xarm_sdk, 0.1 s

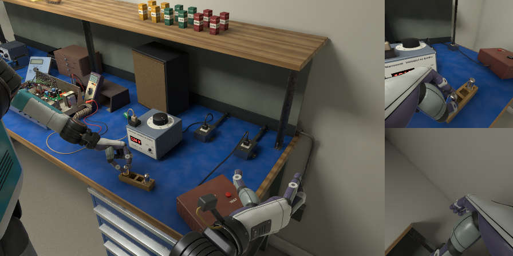R 588 -111 377, 37 93 -4, 93 -36 7, 93, tips 15 -10 122, 21 103 119, 4 105 123, -13 105 119, -28 101 98. L 273 333 58, 32 -55 -77, -87 -50 -1, 13, tips 16 -32 122, 24 -60 122, 8 -60 123, -8 -29 64, -17 -31 56. Camera 365 -499 788, 15 81 -57, 98 -18 0
right.set_servo_cartesian([588.4, -110.7, 377.0, 117.4, -85.4, 131.2])
right.set_gripper_position(850)
right.move_thumb(14.8, -9.7, 122.0)
right.move_index(21.3, 103.4, 119.1)
right.move_middle(3.9, 105.1, 122.9)
right.move_ring(-12.5, 105.4, 119.5)
right.move_little(-28.4, 101.5, 98.4)
left.set_servo_cartesian([273.1, 333.0, 57.9, -179.5, -39.4, -60.3])
left.set_gripper_position(121)
left.move_thumb(16.2, -31.8, 121.8)
left.move_index(23.9, -59.8, 122.3)
left.move_middle(7.8, -60.2, 122.7)
left.move_ring(-7.5, -28.7, 63.6)
left.move_little(-17.0, -30.9, 56.1)

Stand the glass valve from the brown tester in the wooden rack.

right.set_servo_cartesian([588.4, -110.7, 377.1, 116.9, -85.4, 131.7])
left.set_servo_cartesian([273.4, 330.3, 55.7, -179.8, -39.6, -59.9])
left.set_gripper_position(1)
left.move_thumb(20.4, -61.9, 106.8)
left.move_index(21.6, -47.0, 118.3)
left.move_middle(5.3, -45.0, 115.2)
left.move_ring(-7.7, -28.9, 62.5)
left.move_little(-16.6, -31.0, 56.7)
